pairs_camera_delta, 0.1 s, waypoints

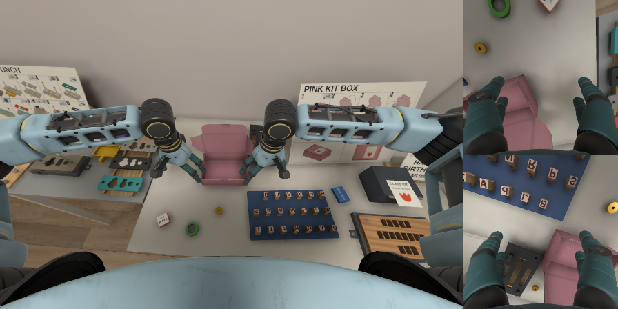R 103 51 525, 0 56 83, -94 28 -19, 112, tips 19 -66 131, 19 66 131, -19 66 131, -19 -67 131. L -157 48 525, 0 56 83, -94 -29 20, 112, tips 19 65 131, 19 -63 132, -19 -63 131, -19 63 131. Base. Head 0 56. Camera 567, 0 -56 -83

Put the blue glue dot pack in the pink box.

R: position x=+0 y=+0 z=+0 rotation rx=+0.2 ry=+0.3 rz=+0.5 thumb thumb_x=+0 thumb_y=+0 thumb_z=+0 index index_x=+0 index_y=+0 index_z=+0 ring ring_x=+0 ring_y=+0 ring_z=+0 | L: position x=+0 y=+0 z=+0 thumb thumb_x=+0 thumb_y=+1 thumb_z=+0 index index_x=+0 index_y=-3 index_z=-1 middle middle_x=+0 middle_y=-3 middle_z=-1 ring ring_x=+0 ring_y=+2 ring_z=+0 | base forward=+0 left=+0 turn_left=+0.0 | head pan=+0.0 tilt=-0.1
